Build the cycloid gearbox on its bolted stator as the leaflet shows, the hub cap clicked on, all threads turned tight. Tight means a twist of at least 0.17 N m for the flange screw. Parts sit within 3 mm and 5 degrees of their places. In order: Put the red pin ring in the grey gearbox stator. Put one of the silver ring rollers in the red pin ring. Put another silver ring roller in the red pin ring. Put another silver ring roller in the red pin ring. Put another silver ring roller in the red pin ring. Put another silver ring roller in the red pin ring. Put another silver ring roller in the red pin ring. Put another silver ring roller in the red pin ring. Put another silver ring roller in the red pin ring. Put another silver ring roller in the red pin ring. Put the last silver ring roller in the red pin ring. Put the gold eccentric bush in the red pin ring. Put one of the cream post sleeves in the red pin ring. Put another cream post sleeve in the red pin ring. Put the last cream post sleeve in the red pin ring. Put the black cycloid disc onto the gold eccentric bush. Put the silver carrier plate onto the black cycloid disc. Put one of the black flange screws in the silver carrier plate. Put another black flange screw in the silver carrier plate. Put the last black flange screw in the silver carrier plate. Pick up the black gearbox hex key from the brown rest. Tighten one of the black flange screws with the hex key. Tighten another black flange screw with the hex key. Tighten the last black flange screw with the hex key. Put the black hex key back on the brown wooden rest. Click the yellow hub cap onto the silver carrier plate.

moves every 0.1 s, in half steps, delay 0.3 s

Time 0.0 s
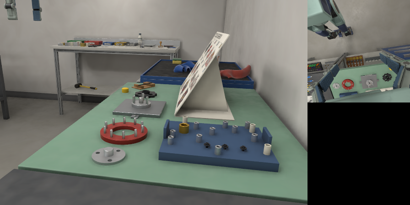C516 R397493472500600500506500600138e335388421

hold
B503502499
B511507497
B521514495
B531520493
B539525490
B545529488
B549532488
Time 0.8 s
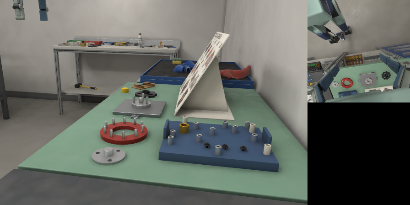C516 R402493474500600501507499600138e340388423

B551533488
B551532487
B548530488
B542527489
B535523491
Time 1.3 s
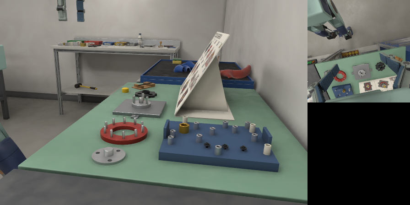C516 R435493486500600500512500599138e367388437

B527517493
B517511496
B507505498
hold
hold
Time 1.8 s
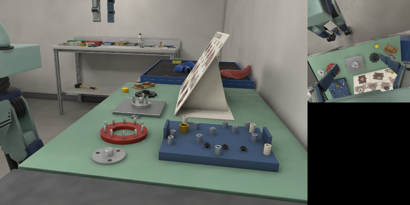C516 R458494493500600500515500599138e391388448

hold
hold
R506514479
R513528452
R521542431
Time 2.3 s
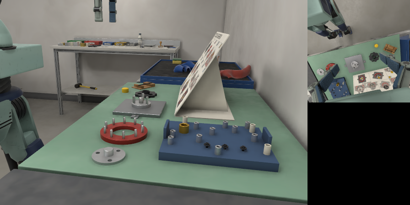C516 R459493493500600500516500599138e392388449

R524550421
R526552417
R525552415
R523552415
R525552413
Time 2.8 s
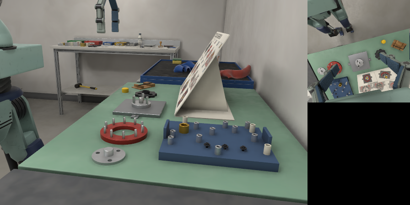C516 R464503478500600501516499599138e395388448

R525552415
R524552417
R523552415
R525550415
R525550415
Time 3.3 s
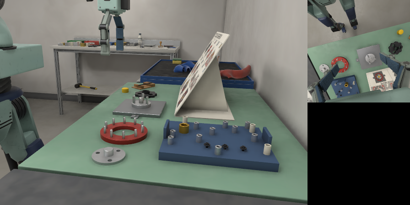C516 R471518454500600501516499599138e404390447

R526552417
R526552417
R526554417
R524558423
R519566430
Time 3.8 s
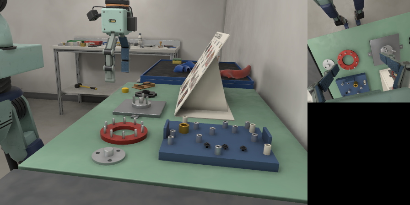C516 R478533430500600501516499599138e420395443

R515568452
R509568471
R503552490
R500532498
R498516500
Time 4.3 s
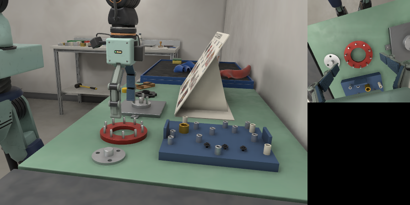C516 R483550413499600501516499599138e437406432

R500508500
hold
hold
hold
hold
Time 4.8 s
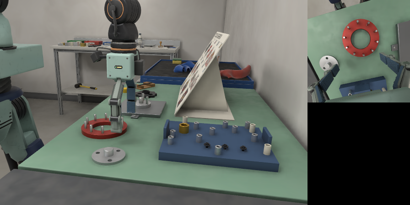C516 R484557412500600500516500599138e443412430

R496476502
R487456509
R458462524
R433484537
R434510539
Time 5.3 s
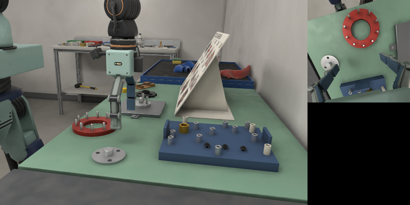C516 R483554412500600500516500599138e441410430

R449530531
R474534517
R490528505
R498518500
hold
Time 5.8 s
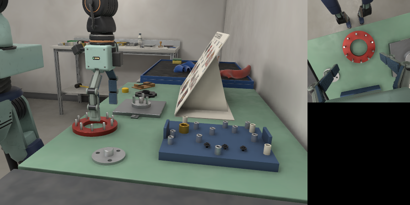C516 R468554421500600500516500599138e434404434

hold
R500500500
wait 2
R496474500
R490452503
R471474513
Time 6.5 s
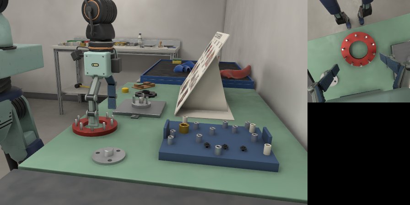C516 R468557421500600500516500599138e437406433

R456512521
R469530515
R489530507
R498520502
R500508500
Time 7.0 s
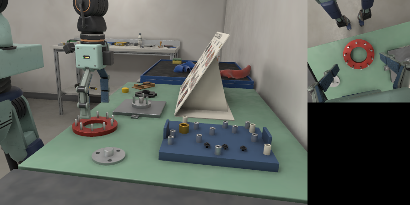C516 R461554424500600500516500599138e431402435

hold
hold
R500514500
R500526500
R500530500
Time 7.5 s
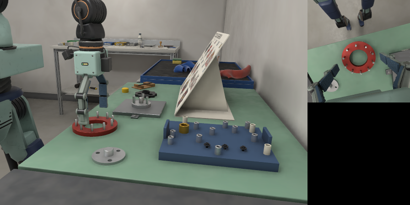C516 R461558424500600500516500599138e435404434

R502528500
R500524500
R500518500
hold
R500502500
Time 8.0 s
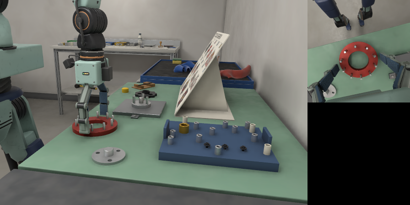C516 R461564424500600500516500599138e440409432

R500500500500502500460
R500500500500500500460
R500500500500500500460
R500500500500500500460
R500502500500500500490
